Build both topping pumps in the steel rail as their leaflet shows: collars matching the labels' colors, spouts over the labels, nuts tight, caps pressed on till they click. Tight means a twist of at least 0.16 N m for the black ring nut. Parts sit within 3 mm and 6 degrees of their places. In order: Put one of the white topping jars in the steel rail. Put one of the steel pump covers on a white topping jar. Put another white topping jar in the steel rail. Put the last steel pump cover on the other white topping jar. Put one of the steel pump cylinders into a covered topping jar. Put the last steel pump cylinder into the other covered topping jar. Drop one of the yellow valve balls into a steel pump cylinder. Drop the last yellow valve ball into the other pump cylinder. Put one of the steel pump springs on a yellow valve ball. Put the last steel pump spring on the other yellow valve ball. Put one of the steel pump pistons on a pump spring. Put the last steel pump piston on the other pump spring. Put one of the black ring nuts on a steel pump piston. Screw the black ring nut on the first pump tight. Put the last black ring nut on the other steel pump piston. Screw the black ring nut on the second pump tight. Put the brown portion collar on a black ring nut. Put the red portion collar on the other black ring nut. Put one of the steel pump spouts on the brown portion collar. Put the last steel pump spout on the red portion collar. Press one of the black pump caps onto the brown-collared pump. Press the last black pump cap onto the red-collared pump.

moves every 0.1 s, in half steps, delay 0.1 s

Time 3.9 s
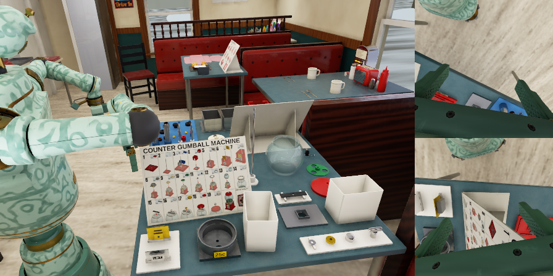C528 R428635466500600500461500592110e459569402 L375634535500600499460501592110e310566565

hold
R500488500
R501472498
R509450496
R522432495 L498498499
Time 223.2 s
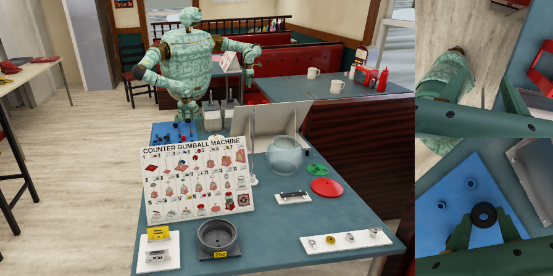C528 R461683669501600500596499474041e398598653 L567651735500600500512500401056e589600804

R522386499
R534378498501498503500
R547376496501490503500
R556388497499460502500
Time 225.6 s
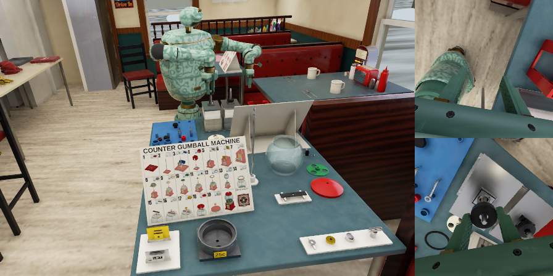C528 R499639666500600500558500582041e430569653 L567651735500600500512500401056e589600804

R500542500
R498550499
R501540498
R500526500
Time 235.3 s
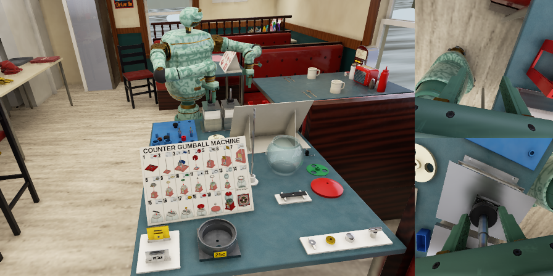C528 R499652666500600500434500575048e429603653 L567651735500600500512500401056e589601804

R499500502500386500500
R500498500498382499500
R498498499498380499500
R497498501499378502500
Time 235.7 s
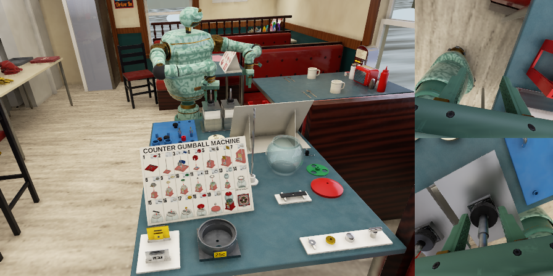C528 R499652666500600500401500512048e429596652 L567651735500600500512500401056e589601804

R499498502499376502500
R500498500500378500500
R500500500500378500500
R500500500500378500500
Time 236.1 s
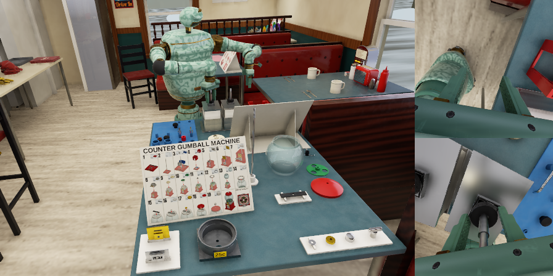C528 R499652666500600500436500423048e429590652 L567651735500600500512500401056e589601804

R499498502500378500500
R499498502501378498500
R499498502501378498500
R499498502500380500500
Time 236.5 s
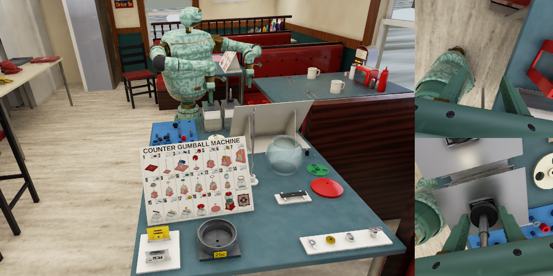C528 R499652666500600500508500400048e430584651 L567651735500600500512500401056e589601804

R500498500498378499500
R500500500498376499500
R497500501500378500500
R499498502499378502500
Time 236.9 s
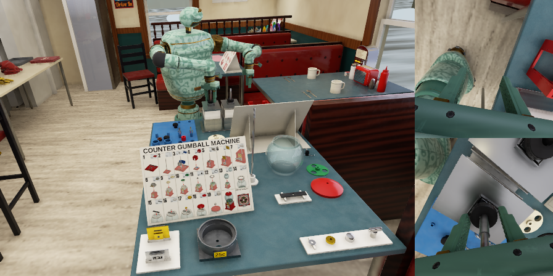C528 R499652666501600500588499452048e431579652 L567651735500600500512500401056e589601804

R500498500499378502500
R500498500500376500500
R500500500500382500500
R497500501500398500500
